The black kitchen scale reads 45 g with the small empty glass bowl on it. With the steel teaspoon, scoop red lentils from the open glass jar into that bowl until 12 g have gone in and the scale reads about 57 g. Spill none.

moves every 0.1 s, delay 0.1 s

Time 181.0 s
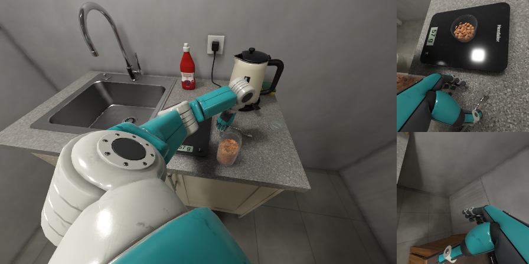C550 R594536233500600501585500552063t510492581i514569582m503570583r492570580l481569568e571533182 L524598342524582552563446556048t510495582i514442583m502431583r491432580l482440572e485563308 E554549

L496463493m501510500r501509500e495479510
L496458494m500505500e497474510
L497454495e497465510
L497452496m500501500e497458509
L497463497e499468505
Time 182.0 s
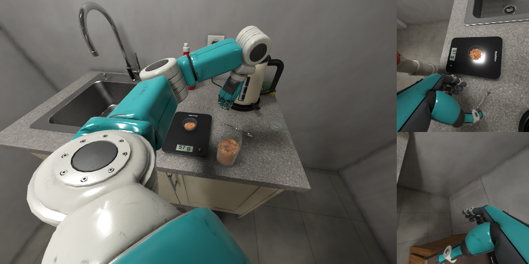C550 R594536233500600500585500552063t510492581i514569582m503570583r492570580l481569568e571533182 L522569339524582552563446556041t510494582i514443583m503443583r492443580l482440572e480542314 E554549

hold
L500500499
hold
hold
hold
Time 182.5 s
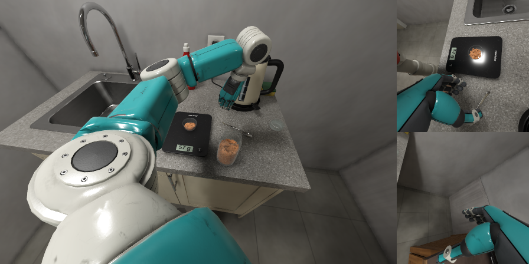C550 R594536233500600500585500552063t510492581i514569582m503570583r492570580l481569568e571533182 L522569339524582552563446556041t510494582i514443583m503443583r492443580l482440572e480542314 E554549

hold
hold
hold
hold
hold
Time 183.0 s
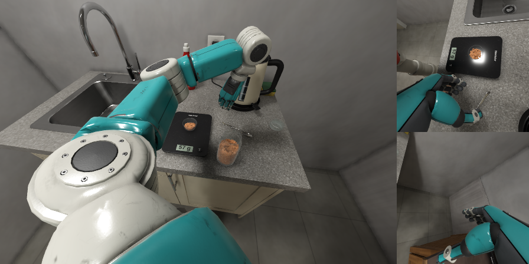C550 R594536233500600501585500552063t510492581i514569582m503570583r492570580l481569568e571533182 L522569339524582552563446556041t510494582i514443583m503443583r492443580l482440572e480542314 E554549

hold
hold
hold
hold
hold
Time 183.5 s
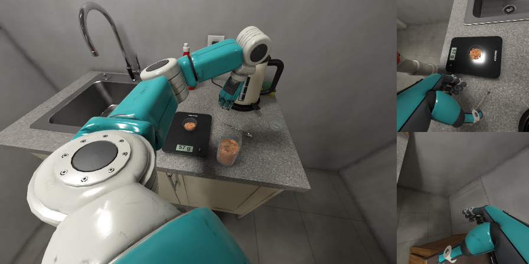C550 R594536233500600501585500552063t510492581i514569582m503570583r492570580l481569568e571533182 L522569339524582552563446556041t510494582i514443583m503443583r492443580l482440572e480542314 E554549

hold
hold
hold
hold
hold
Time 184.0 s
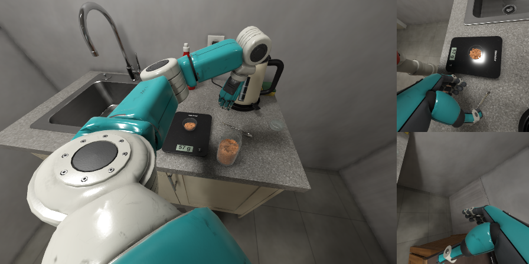C550 R594536233500600500585500552063t510492581i514569582m503570583r492570580l481569568e571533182 L522569339524582552563446556041t510494582i514443583m503443583r492443580l482440572e480542314 E554549

done
